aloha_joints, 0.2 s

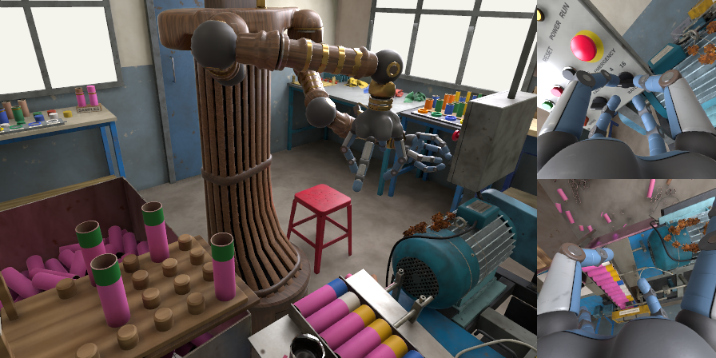R joints 55 106 -94 106 104 -81 40, 667 -285 1166, 1 0 -100, 98 17 1, 70, tips 0 -45 179, 146 0 157, 0 45 179, -144 0 160. L joints -52 74 126 119 32 -94 -21, 750 213 1060, 96 -27 0, -27 -96 0, 41, tips 0 30 179, 30 0 179, 0 -30 179, -30 0 179. Torso joints 400. Base. Camera 997 -1172 1598, -55 70 -45, 78 62 1
[-0.907, 1.299, 2.202, 2.083, 0.556, -1.645, -0.373, 0.21, 0.000, 0.030, 0.179, 0.030, 0.000, 0.179, 0.000, -0.030, 0.179, -0.030, 0.000, 0.179, 0.958, 1.858, -1.643, 1.850, 1.823, -1.417, 0.690, 0.36, 0.000, -0.045, 0.179, 0.146, 0.000, 0.157, 0.000, 0.045, 0.179, -0.144, 0.000, 0.160, 0.400, 0.000, 0.000, 0.000]

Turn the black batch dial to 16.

[-0.903, 1.297, 2.200, 2.078, 0.555, -1.644, -0.373, 0.21, 0.000, 0.030, 0.179, 0.031, 0.000, 0.179, 0.000, -0.031, 0.179, -0.031, 0.000, 0.179, 0.958, 1.858, -1.642, 1.850, 1.822, -1.417, 0.690, 0.36, 0.000, -0.044, 0.179, 0.146, 0.000, 0.157, 0.000, 0.045, 0.178, -0.147, 0.000, 0.156, 0.400, 0.000, 0.000, 0.000]
